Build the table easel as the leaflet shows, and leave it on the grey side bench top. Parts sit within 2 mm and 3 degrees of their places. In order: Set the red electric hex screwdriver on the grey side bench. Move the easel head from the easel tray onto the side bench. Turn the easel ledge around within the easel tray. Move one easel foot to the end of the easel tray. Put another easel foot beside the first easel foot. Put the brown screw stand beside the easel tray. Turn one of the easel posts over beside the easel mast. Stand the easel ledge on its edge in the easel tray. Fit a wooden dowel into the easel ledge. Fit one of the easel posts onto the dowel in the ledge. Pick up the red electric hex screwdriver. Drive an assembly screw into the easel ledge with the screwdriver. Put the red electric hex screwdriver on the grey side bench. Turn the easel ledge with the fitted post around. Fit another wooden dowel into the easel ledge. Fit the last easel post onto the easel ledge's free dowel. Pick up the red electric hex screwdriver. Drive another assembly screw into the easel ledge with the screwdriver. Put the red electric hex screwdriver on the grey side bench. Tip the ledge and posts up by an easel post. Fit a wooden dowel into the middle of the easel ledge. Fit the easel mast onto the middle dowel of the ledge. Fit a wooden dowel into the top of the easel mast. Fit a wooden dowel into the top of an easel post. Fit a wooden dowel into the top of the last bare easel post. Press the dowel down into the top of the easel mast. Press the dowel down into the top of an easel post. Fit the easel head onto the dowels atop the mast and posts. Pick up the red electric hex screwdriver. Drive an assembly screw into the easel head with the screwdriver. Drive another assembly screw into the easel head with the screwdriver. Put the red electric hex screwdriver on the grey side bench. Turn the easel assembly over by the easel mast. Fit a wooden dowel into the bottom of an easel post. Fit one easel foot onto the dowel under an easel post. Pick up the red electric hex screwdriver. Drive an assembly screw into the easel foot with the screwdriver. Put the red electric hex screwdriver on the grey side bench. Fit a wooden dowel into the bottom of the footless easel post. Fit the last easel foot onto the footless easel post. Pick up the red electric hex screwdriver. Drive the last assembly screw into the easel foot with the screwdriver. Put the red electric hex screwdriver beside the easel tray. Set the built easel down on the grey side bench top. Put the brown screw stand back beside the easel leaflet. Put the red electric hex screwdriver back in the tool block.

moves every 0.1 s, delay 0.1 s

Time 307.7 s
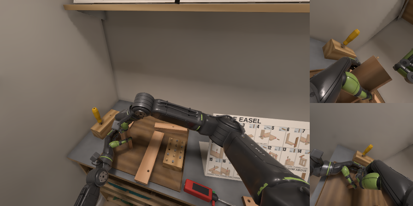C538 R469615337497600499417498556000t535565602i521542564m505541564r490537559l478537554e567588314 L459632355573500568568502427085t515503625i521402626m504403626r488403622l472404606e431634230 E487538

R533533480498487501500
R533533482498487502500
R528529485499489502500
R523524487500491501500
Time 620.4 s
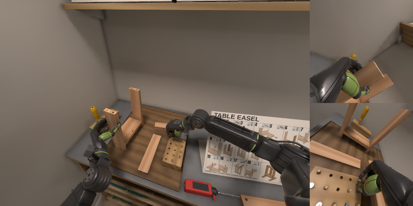C538 R521642353499600500421500561005t514533624i516562626m506543574r490540566l478539559e601592293 L452601345544499590590500456053t515487625i521419625m504419625r488418622l473424609e411628234 E487538

hold
Rt502499500
Rt501505500i500495500
hold
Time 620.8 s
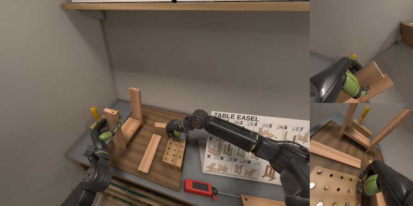C538 R521642354500600500421500561005t514532624i515561626m506543574r490540566l479539559e601592293 L452601345544499590590500456053t515487625i521419625m504419625r488418622l473424609e411628234 E487538

R500504497i501494500
Rt501506500i501492500
Rt501505500i501492499
Rt501503499i501493498
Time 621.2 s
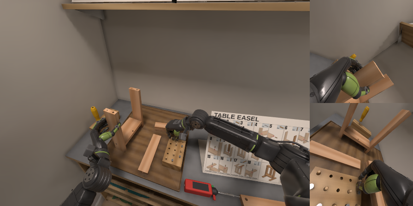C538 R521641354500600501421499561000t514537625i516558627m506543574r490540566l479539559e601592293 L452601345544499590590500456053t515487625i521419625m504419625r488418622l473424609e411628234 E487538

Rt502507497i502489496m500500498r500500498l500501498
Rt502512495i503485494m500500497r500500497l501500497
Ri503484494m500500497r500500497l501501497
Rt501513496m500500497r500500497l501501497
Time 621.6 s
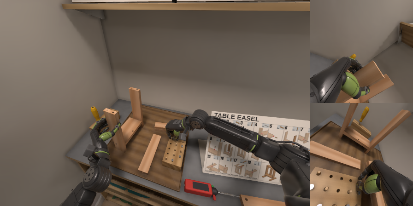C538 R521642353500600500421500561000t516541623i517551624m506544571r490540563l479539557e601592293 L452601345544499590590500456053t515487625i521419625m504419625r488418622l473424609e411628234 E487538

Rm500500497r500500497
Rt500509497m500500497r500500497l500500498
Rm500500497r500500497l500500498
Rm500500497l500500498
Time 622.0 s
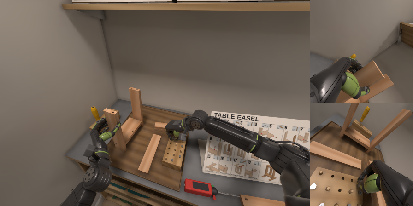C538 R521642353500600500421500561000t516541623i517550624m506544567r490540559l479540554e601592293 L452601345544499590590500456053t515487625i521419625m504419625r488418622l473424609e411628234 E487538

R504503501500501499500m500500497r500501498l500501498
R504503502t501510496m500500497r500501498l500501498
R504503502m500501498
Rr500501499l500501499
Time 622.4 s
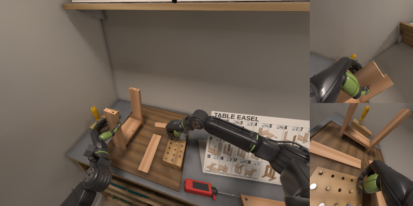C538 R521642354500600500421500562000t516541623i517550624m506544564r490541557l478541551e601592293 L452601345544499590590500456053t515487625i521419625m504419625r488418622l473424609e412628234 E487538

Rm500501499
Rr499502499
Lt504448479r500508500
hold
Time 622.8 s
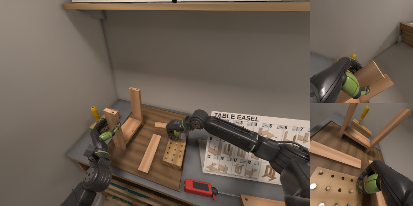C538 R521642354500600500421500562000t516541623i517550624m506545563r490543556l478542551e601592293 L452601345544499590590500456053t515487625i521419625m504419625r488418622l473424609e412628234 E487538

R500499499500500500500
hold
hold
hold
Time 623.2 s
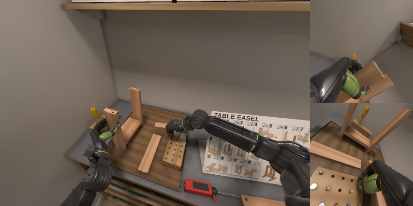C538 R521642353500600500421500562000t516541623i517550624m506545563r490543556l478542551e601592293 L452601345543499590590500457053t515487624i521419625m504419625r488418622l473424609e411628234 E487538

hold
R500499499
hold
hold
